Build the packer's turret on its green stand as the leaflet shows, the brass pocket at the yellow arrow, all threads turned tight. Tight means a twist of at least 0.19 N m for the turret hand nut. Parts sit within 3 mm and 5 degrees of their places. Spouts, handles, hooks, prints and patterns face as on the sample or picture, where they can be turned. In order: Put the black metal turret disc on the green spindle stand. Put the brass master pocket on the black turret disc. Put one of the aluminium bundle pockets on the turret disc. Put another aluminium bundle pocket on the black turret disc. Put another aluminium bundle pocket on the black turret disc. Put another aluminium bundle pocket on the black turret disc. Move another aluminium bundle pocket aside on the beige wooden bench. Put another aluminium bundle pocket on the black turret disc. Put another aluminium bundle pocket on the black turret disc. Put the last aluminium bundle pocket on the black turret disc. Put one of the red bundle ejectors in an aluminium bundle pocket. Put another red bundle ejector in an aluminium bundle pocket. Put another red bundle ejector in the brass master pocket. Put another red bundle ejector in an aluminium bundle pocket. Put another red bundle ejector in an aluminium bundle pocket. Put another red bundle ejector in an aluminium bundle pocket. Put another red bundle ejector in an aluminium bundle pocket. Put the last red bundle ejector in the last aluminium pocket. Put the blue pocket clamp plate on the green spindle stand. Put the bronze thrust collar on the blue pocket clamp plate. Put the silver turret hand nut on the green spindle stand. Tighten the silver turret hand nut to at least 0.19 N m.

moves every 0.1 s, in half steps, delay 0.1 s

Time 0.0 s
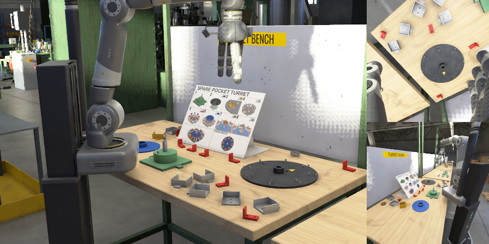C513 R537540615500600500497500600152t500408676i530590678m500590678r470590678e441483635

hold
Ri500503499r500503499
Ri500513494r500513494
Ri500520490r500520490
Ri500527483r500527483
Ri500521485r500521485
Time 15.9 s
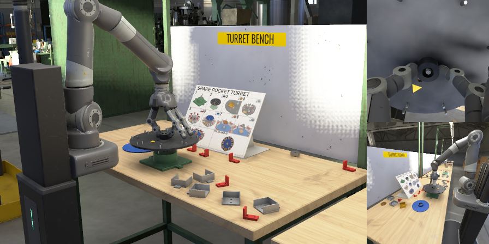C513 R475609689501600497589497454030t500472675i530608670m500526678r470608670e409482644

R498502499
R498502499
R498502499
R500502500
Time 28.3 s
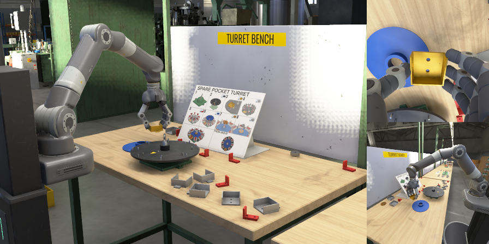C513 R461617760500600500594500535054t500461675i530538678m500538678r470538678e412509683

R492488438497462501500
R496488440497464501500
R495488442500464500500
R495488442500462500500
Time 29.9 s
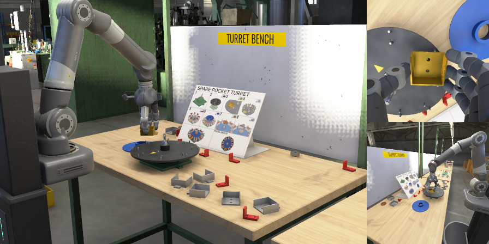C513 R456608709500600501505499600054t500461675i530538678m500538678r470538678e401486644

R492488438500464500500
R493488437500462500500
R494488435498462499500
R494486430497464501500
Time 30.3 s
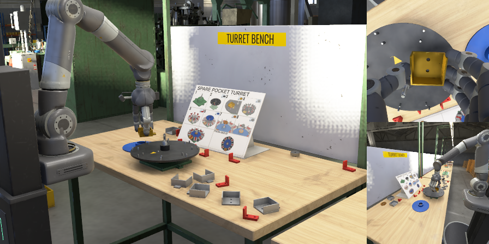C513 R454605695500600502477498597054t500461675i530538678m500538678r470538678e395483635

R493486428499464502500
R491490427500464500500
R493494428498468499500
R493506437497474501500
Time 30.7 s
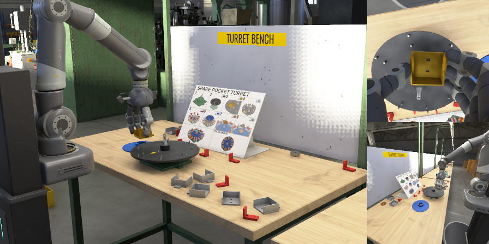C513 R452603680500600502451498587054t500461675i530538678m500538678r470538678e386482627

R495518451497478501500
R497524470500486500500
R498522486500494500500
R500514496
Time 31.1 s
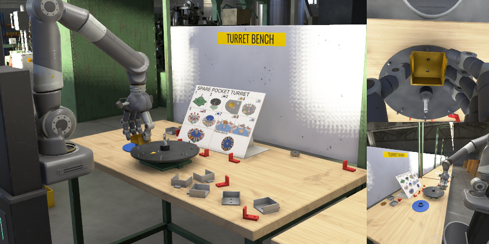C513 R451606669499600501437498578054t500461675i530538678m500538678r470538678e383482623

hold
hold
hold
R498506504
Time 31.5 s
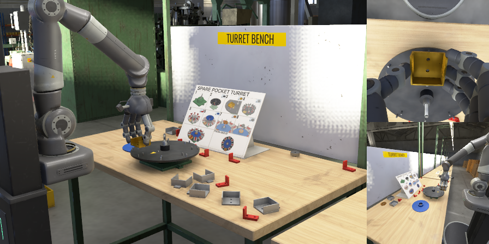C513 R451608668499600501436499577054t500461675i530538678m500538678r470538678e384482624

R497516505
R498526504
R500532500501500498500
R501526498
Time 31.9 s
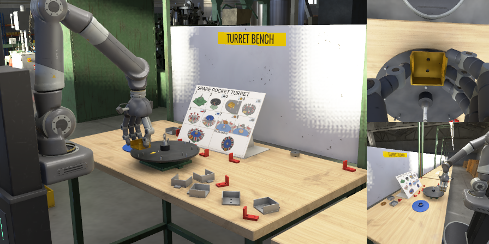C513 R451612669499600501436499577054t500461675i530538678m500538678r470538678e386482626

R500514500
R500504500
hold
hold
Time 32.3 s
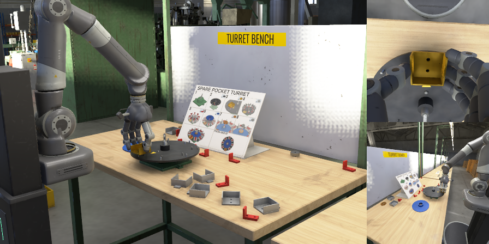C513 R451616669500600501436499577054t500461675i530538678m500538678r470538678e388482627

hold
R500500500
hold
R498504499
R498508499
R500510500t500531490i500481495m500481495
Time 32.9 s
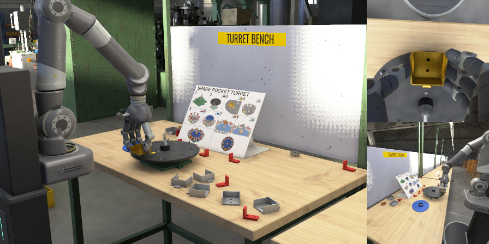C513 R451616669500600501436499577054t500461675i530538678m500538678r470538678e389482627

R500510500
R500510500
R500508500
R500508500
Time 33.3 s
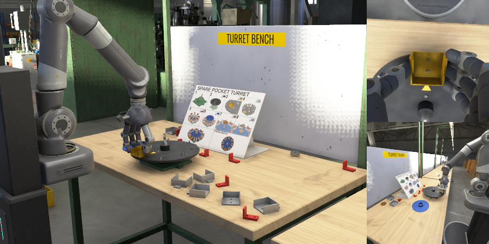C513 R451619669500600501436499577053t500461675i530537678m500538678r470538678e390482629

hold
hold
hold
Rt500521495i500488498m500488498r500488498
Rt500505500i500497500m500497500r500497500
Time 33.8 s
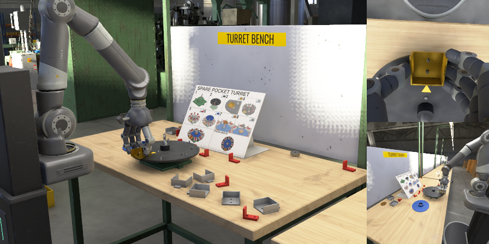C513 R451620669500600501436499577054t500461675i530537678m500538678r470538678e391482629

R500496500t500499500i500501500m500501500r500501500
R500494500t500498500i500502500m500502500r500502500
R500484500t500497500i500503500m500503500r500503500
R501472498t500497500i500504500m500504500r500504500
R505454494r500503500
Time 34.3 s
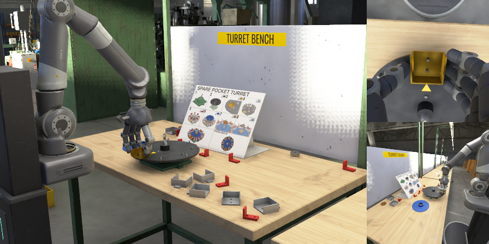C513 R451618669500600501436499577059t500458676i530540678m500540678r470540678e390482628

R517444484
R539456461500502500500t500498500
R559478437499504502500r500501500
R571496428499506502500
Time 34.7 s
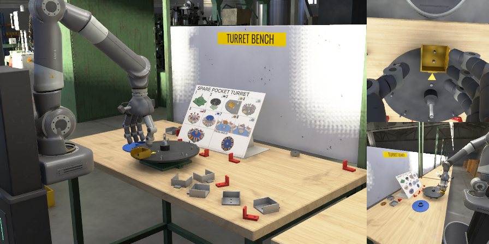C513 R455608664500600502437499577064t500456676i530543678m500543678r470543678e385482624

R574504425500506500500
R574508425498506499500
R575510423498506499500
R575510423498506499500
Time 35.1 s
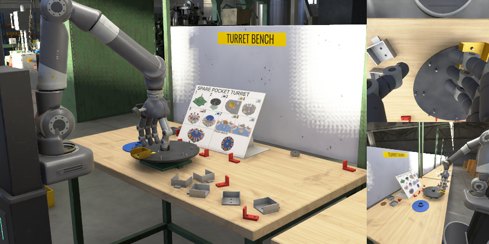C513 R471608648499600502440498580065t500455676i530543678m500543678r470543678e393483627

R575510423498508499500
R574508425499508497500
R574508425499508497500
R572508424498508499500
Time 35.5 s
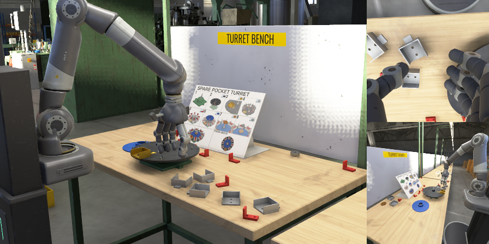C513 R487610631499600501444498583065t500455676i530543678m500543678r470543678e407485629

R573510422498508499500
R575510423499508497500
R574508425499508497500
R572508424498508499500
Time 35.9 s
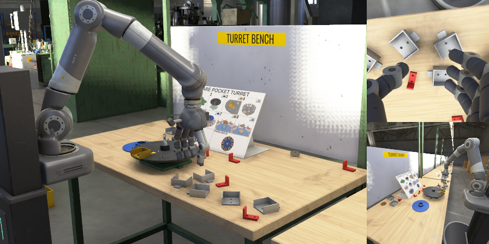C513 R504612614499600501450498586065t500455676i530543678m500543678r470543678e422491628

R572508424498508499500
R574508425499508497500
R574508425499508497500
R574510425499506497500
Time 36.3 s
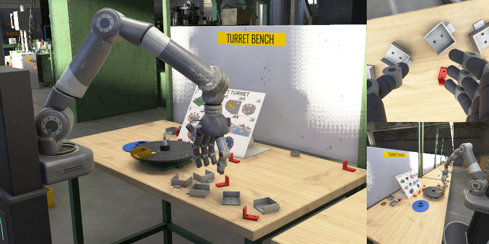C513 R520614597499600501455499589065t500455676i530543678m500543678r470543678e437499624

R575510423499506497500e565556471
R574508425499506497500
R573508427498506499500
R568512428498506499500
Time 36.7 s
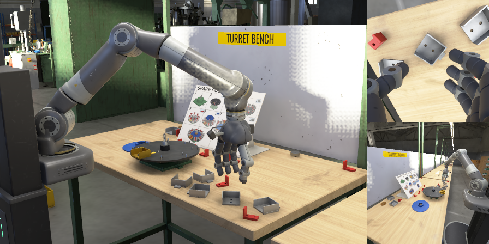C513 R537616581499600501459499591065t500455676i530543678m500543678r470543678e452512617

R562518437499506497500
R548526452
R533532465499502497500
R519532480
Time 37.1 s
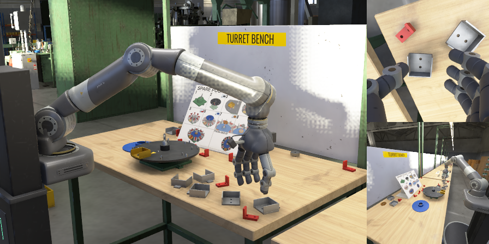C513 R550620567499600500463499593065t500455676i530543678m500543678r470543678e463528607

R508524493
R503512499
hold
hold
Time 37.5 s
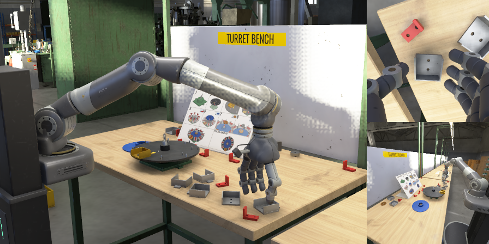C513 R552625564500600500463500593065t500455676i530543678m500543678r470543678e465533605

hold
hold
R500500500
R502504501
R505510504
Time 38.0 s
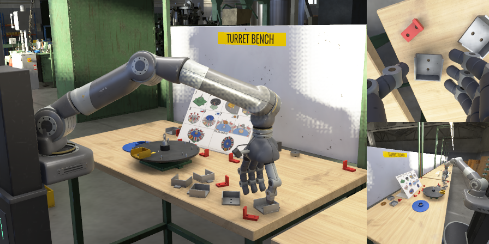C513 R552626564500600500463500593065t500455676i530543678m500543678r470543678e465533605

R505522504
R503536504
R500538500
R500524500
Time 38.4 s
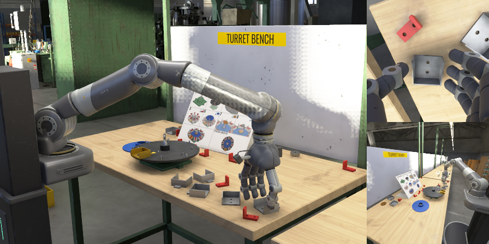C513 R553632565500600500464500593065t500455676i530543678m500543678r470543678e467535605

R498512499
hold
hold
hold
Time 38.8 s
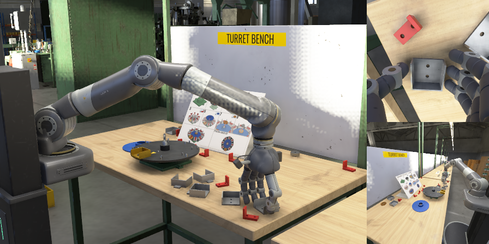C513 R553634565500600500463500593065t500455676i530543678m500543678r470543678e467536605

Rt500504500i500496500m500496500r500496500
Rt500512500i500488500m500488500r500488500
Rt500512500i500488500m500488500r500488500
Rt500501500i500500499m500500499r500501500
Rt500505498i500503499m500499499r500500499
